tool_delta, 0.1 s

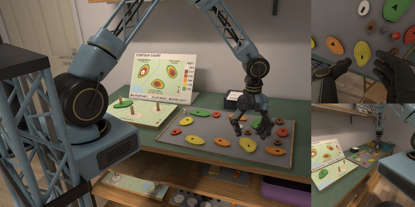R 336 577 908, 0 100 0, 100 0 -6, 64, tips 0 -45 176, 30 43 178, 0 42 178, -30 42 178. Base. Camera 661, -4 42 91, 100 9 0

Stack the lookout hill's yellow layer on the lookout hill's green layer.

R500500504500500500501t500501500i500500500m500499500r500499500 B500500500
